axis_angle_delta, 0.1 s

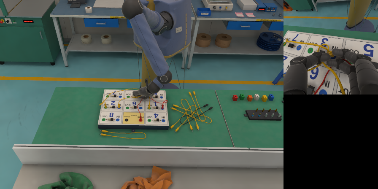R 338 -693 67, -60 18 -78, 54 81 -23, 0, tips 0 -12 160, 15 13 163, -15 -1 156. Base. Camera 1167 -1550 1194, -50 53 -68, 71 70 2

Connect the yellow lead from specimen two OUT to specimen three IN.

position: 0.0 0.0 -0.7; rotation: -0.45 -0.89 -0.01 2.1; thumb: 0.0 2.2 -1.6; index: 0.0 -2.3 -1.4; middle: 0.0 -0.8 -0.6
base: 0.0 0.0 0.0
